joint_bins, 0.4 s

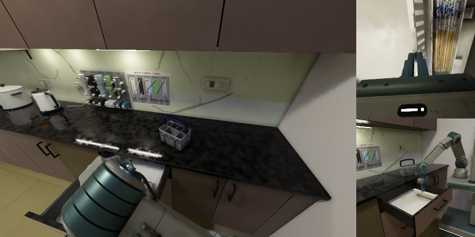R joints -85 43 -34 100 35 44 44, 314 472 802, 0 6 -100, -18 -98 -6, 6. Torso joints 437. Base. Camera 12 155 1469, 84 6 -54, 7 -100 0

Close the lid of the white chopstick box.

130 120 132 139 134 115 119 8 128 128 128 128
